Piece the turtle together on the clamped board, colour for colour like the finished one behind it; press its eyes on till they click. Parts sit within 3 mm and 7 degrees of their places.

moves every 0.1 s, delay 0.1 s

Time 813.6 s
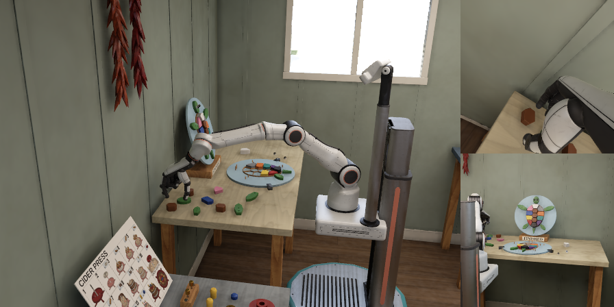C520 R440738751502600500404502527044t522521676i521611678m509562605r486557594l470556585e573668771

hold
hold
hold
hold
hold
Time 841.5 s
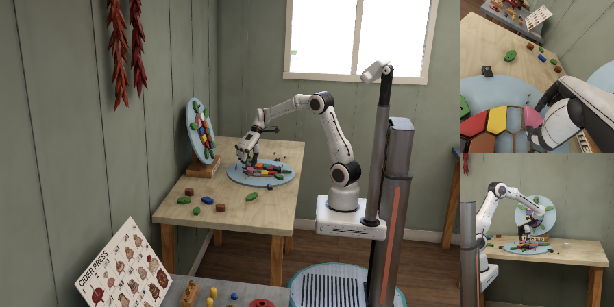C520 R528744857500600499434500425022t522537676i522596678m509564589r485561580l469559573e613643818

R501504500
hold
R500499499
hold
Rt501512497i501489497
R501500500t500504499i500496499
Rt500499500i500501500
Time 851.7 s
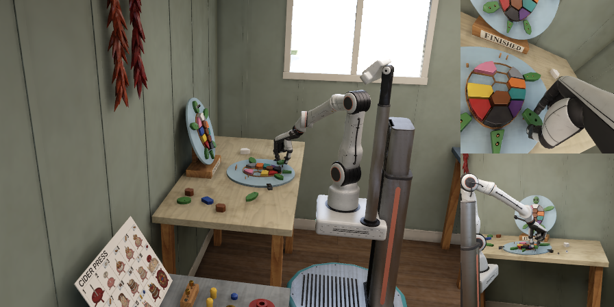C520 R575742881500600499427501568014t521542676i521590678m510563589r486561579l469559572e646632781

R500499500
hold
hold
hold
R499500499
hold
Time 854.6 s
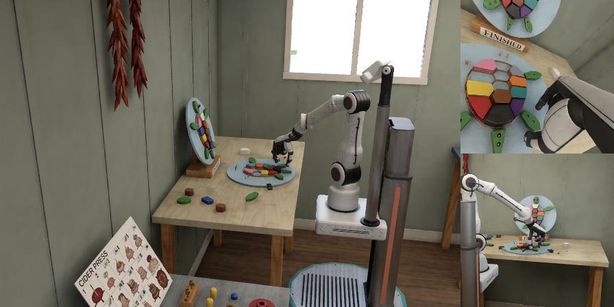C520 R575743881500600500427500568038t521525677i521608678m509561599r486558587l469556578e646632781

R477485529500508500500m500501503r500500503l500501504
R470492537500510500500r500500503
R466496542500511500500m500500501r500500503l501500502
R465499544501512500500r500500503
R464500545502513500500
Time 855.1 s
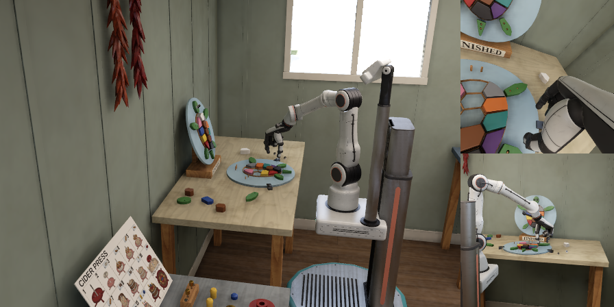C520 R561736897500600498439501579041t521523677i521610678m509562605r486558591l469556584e638633795

R463499546502513500500
R464499545502513501500
R465499544502513501500
R464499544502512501500
R465500544502512500500
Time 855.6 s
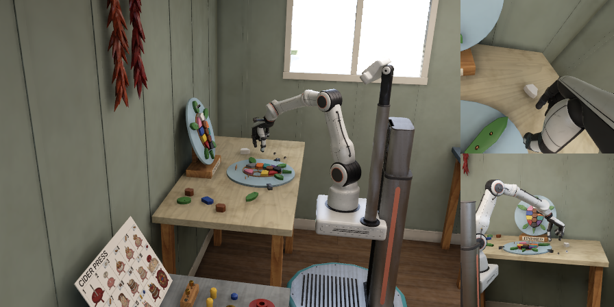C520 R539736924500600498462502593041t521523677i521610678m509562605r486558593l470556584e616643821

R469503540502511500500
R472506534502510501500
R481510523502507501500
R490512512502503500500
R496507505
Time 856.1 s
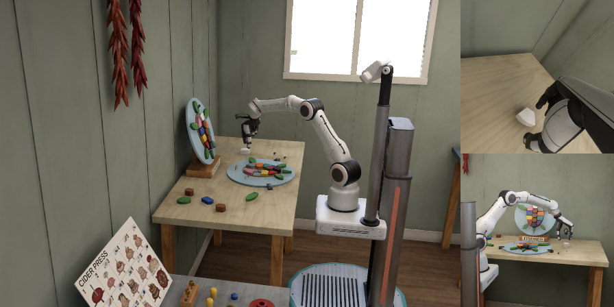C520 R525739942500600498478502598041t521523677i521610678m509562605r486558593l470556584e604656834

hold
R501499499501500501500
hold
Rt500504500i500497500
R499503503t500506500i500495500
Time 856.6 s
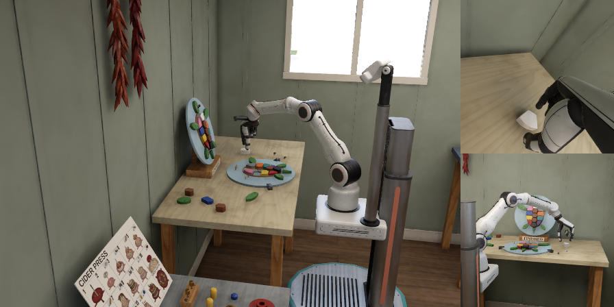C520 R524741943500600500479500598041t521523677i521610678m509562605r486558593l470556584e602658835

R499508506t500506500i500495500
R499511505t500501500i500499500
R500510502t500505499i500495499m500500499r500500499l501500499
R501510500t500501500i500498500m500500501r500499500l501499500
R501509499t500504500i500496500m500501500
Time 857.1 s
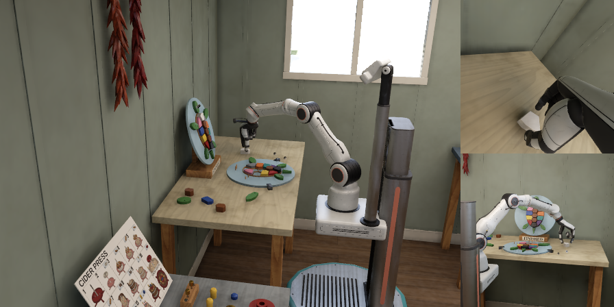C520 R523746946500600500479500598033t521529676i522605678m509561605r486558593l470556584e601661837

R500505499t501510499i501490499m500500496r500500497l500500497
Rt500499500i499500500m500500501r500500501l500500501
R501498499m500500502
Ri499505501r500500502l500500502
hold
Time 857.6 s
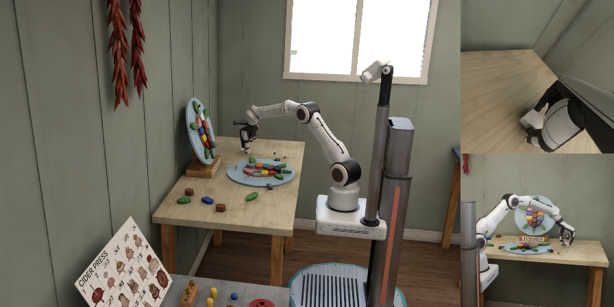C520 R523748946500600500479500598030t521531676i521602678m509562605r486557594l470555585e601661837

hold
R501498498
hold
hold
R501498499
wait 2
Rt500506500i500493500
Rt500512500i500488500
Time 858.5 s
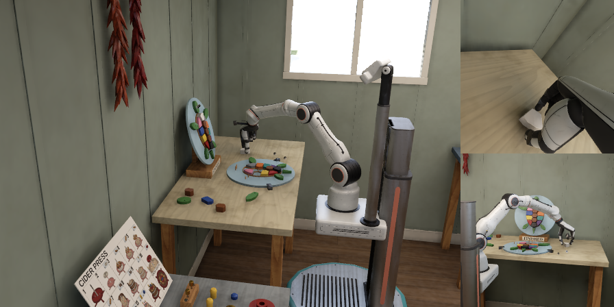C520 R524748945500600500479500598031t521530676i521603678m509562605r486557594l470555585e601661837

Rt500504500i500496499
Rt501509499i501491498m500500497r500501497l501501497
Rt502514497i502486496m500499495r500500496l501501496
Rt502517496i502484496m500500495r500500496
R501493499m500500495r500500496l501501496
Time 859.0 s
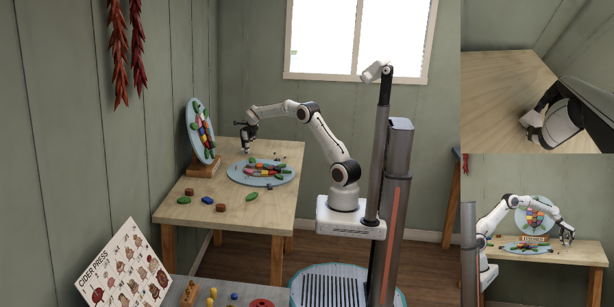C520 R524748945500600500479500598018t521539677i522594678m509561601r486557591l470556581e601661837

R501484499t501517496i502484496m500500496r500500496
R501475498m500500496r500501496l500501497
R501473496500502500500m500500496r500501496l500500497
R500475487500508500500m500500496r499501496l500501497
R500478474500518500500m500500496r499501496l500501497
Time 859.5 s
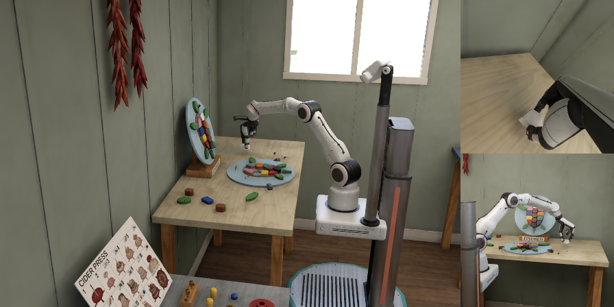C520 R524738944499600500482500598018t521539676i522594678m509562595r486558584l470557576e602658834

R501485461500527499500m500501496r499501497l500501497
R502491453500534499500
R502497448499538499500m500502498r500502498l500501498
R502499447499538498500
R501501447499538498500
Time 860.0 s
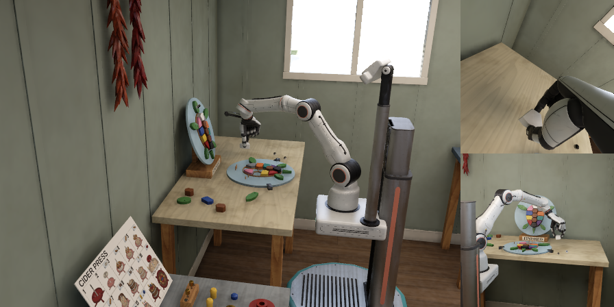C520 R524733924498600501532500595018t521539676i522594678m509563590r486559580l469559573e598654825

R501502448498537498500
R502501447498537498500
R502501447498538498500
R502502447498538499500
R502503447497538499500
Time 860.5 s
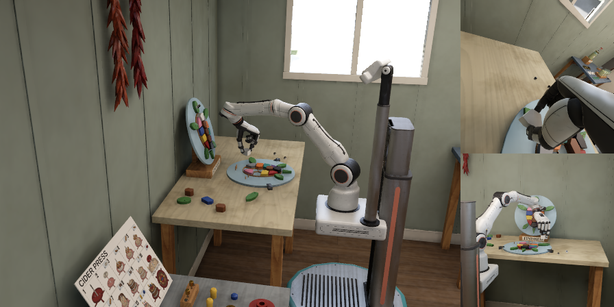C520 R525733893498600502590501543019t521539676i522594678m509564589r486560580l469560572e586661820

R502504450497536499500
R502507454497533499500
R502511463497527499500
R502515476498517499500
R503514487498509499500
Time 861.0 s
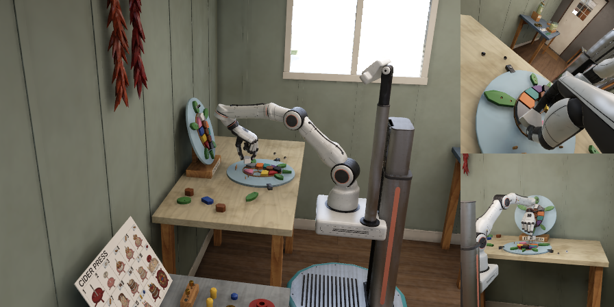C520 R525735871499600502599501488019t521539676i522594678m509564589r486560580l469560572e583664820

hold
hold
hold
hold
hold
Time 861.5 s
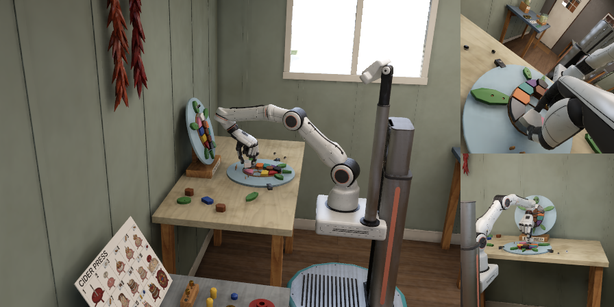C520 R526739868500600500598500481019t521539676i522594678m509564589r486560580l469560572e583664820

hold
R501500500
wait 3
R499502499
R497505499500499500500
R498507499
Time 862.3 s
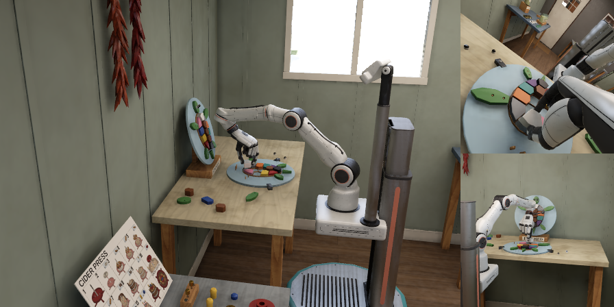C520 R525740868500600500598500481019t521539676i522594678m509564589r486560580l469560572e582665820

R500506499
R501507500
R500507500
R501505500t503517495r500501499
hold
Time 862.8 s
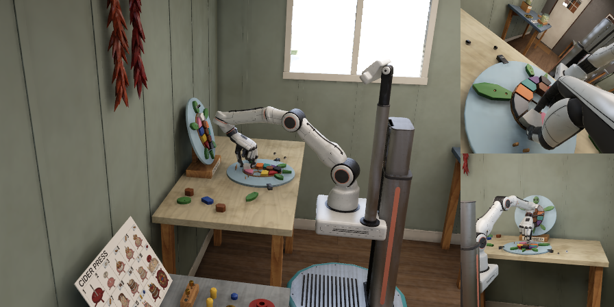C520 R525744868500600500598500481019t521539676i522594678m509564589r486560580l469560572e581666820

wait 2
Rt501512497i501488497
Rt500504499i500496499
Rt500499500i500501500
Rt500499500
R501498499t500499500i500502500
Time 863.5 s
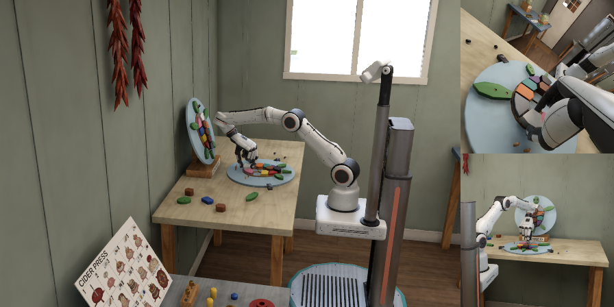C520 R525745868500600500598500481021t522538676i522596678m509564589r486561579l469560572e581666820

Rt500498500i500502500
R501498500t500494500i500506500m500499502r500499502l500499502
R500496499t500488500i500511500m500499508
R499489497500498500500t500484500i500515500m500497510r500497509l501497507
R497481493500495500500t500484500i500515500m500499510r500498506l501498504
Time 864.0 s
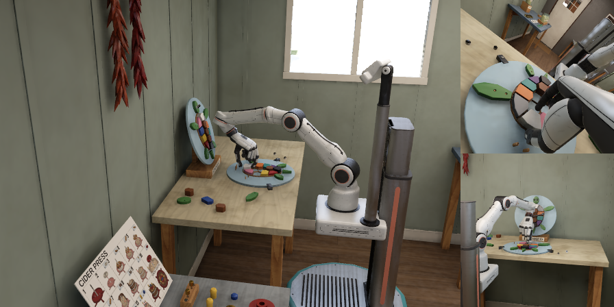C520 R525743867500600500598500482035t522529676i522606678m509563595r486560581l468559574e581666820

R489481479500486500500i500509500m500500507l501498507
R481487464500475500500m500501505r500498505l501499506
R474493453501467500500l501499506
R472496448501464500500m500500502r500500503
R469498444500462500500r500501502
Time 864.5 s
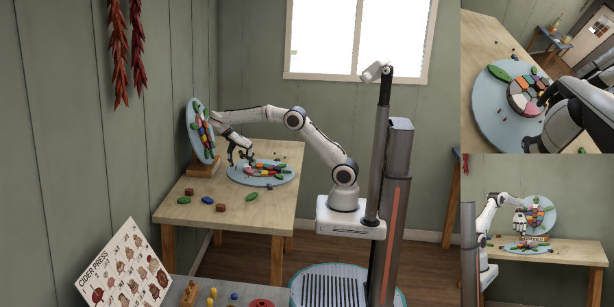C520 R515736850500600500597500524053t522515676i522618678m509562605r486556591l470555584e582660809

R468499446500462501500r500501502
R467499447500462501500
R465499447500462501500
R463499449500463501500
R461499451499463501500
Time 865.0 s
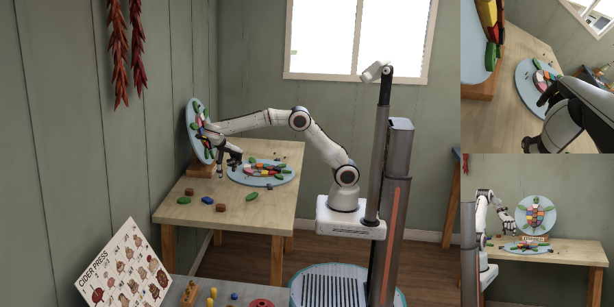C520 R494736817501600501550499587054t522515676i522618678m509562606r486557593l470555585e584655787

R460499453499464501500
R457499453499464502500
R456498455499465502500
R455498457499466502500
R455499457499466502500
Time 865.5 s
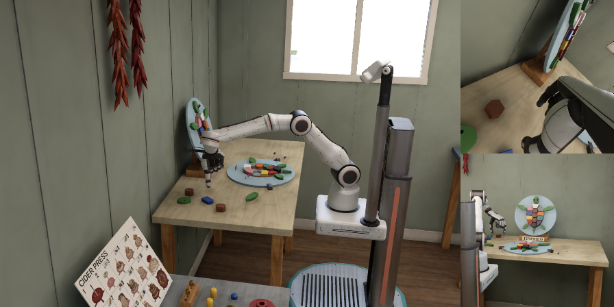C520 R474736794502600501490499600054t522515676i522618678m509562606r486557593l470555585e582657778

R456500459499467503500
R459502462498470503500
R464506467498474502500
R475511479498482502500
R485514489498489503500
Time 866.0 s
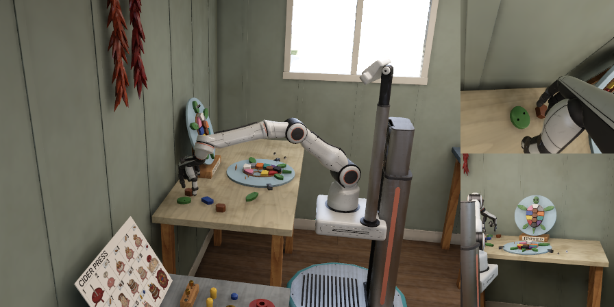C520 R452739772502600501439500579054t522515676i522618678m509562606r486557593l470555585e576664772

R494509498
R499502501499499502500
hold
hold
R501500502
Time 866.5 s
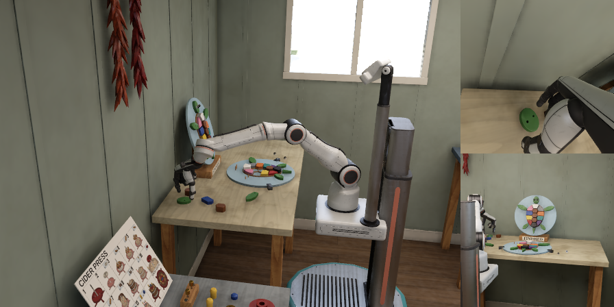C520 R449742770500600500434500575054t522515676i522618678m509562606r486557593l470555585e575665772

hold
R501499503
R501499503
hold
hold
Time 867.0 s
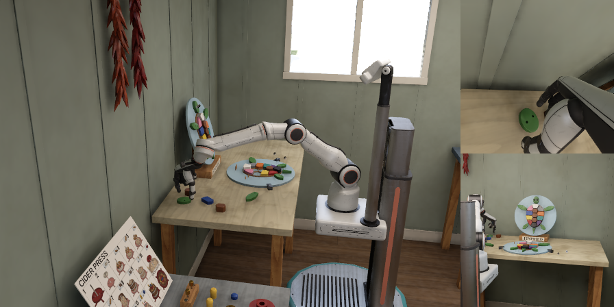C520 R449742771500600500434500575054t522515676i522618678m509562606r486557593l470555585e575665772

hold
R499504504t500506500i500495500
R496510507500501500500
R497513507i500495500
R499512504t500504500i500496500m500500499l500500499
R500511501t500501500i500499500m499500500l501500500
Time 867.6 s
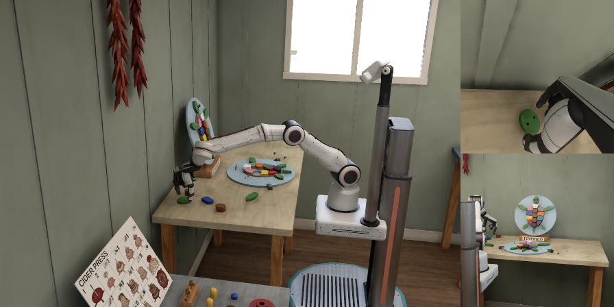C520 R448747773500600500434500576045t522521676i522612678m509562606r486557593l470555585e573667773

R501510500t500505500i500495500m500500499l500500499
R501505500t500499500i500501500m500500501l500500501
R501500501
hold
hold
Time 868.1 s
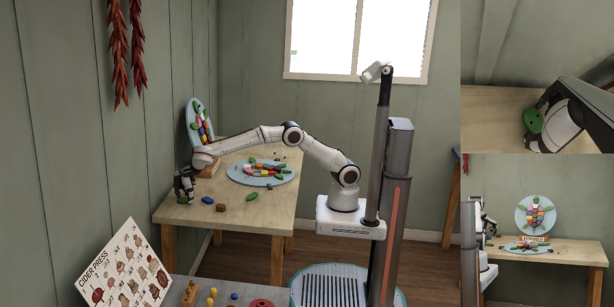C520 R447751773500600500434500575044t522522676i522612678m509562606r486557593l470555585e573668773

hold
hold
R501498500
hold
R501498500
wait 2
Rt500503500i500497500
Rt500509500i500492500
Rt500512500i500488500
Rt500502500i500499500m500500499l500500499
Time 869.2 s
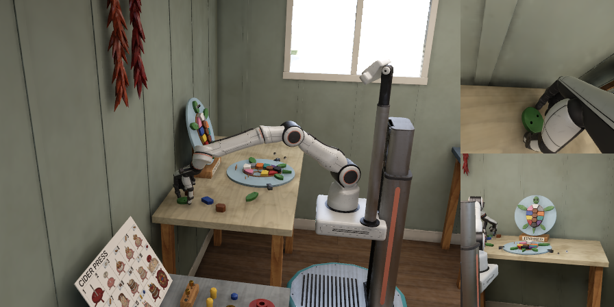C520 R447750773500600500434500575033t522529676i522604678m509562606r486557593l470555585e573668772

Rt500505499i501495499m500500497r500500498l501500498
Rt500512498i501488498m500499495r500500496l501501496
R501497500t501517497i502483497m500500495r500500496
R501489500i501484497m500500495r500500496l501501496
R501479501t501517497i501483497m500500495r499500496l501501496
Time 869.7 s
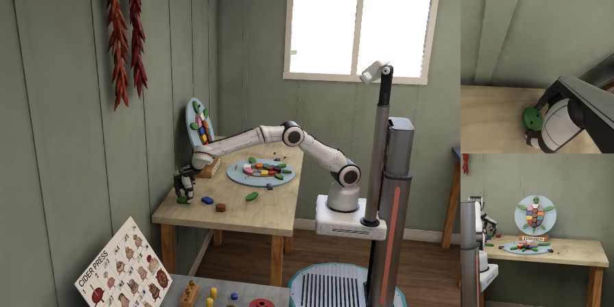C520 R447749773500600500434500576030t521531676i522602678m509562599r486557589l470556580e573668772

R503473503m500500496r499500496
R506473506500501500500i502484497m500500496r500501496l500501497
R514476515500502500500t502517497m500500496r500501496l500501497
R523480526500504500500m500500496r500501496l500501497
R532488536499505500500m500501496l500501497
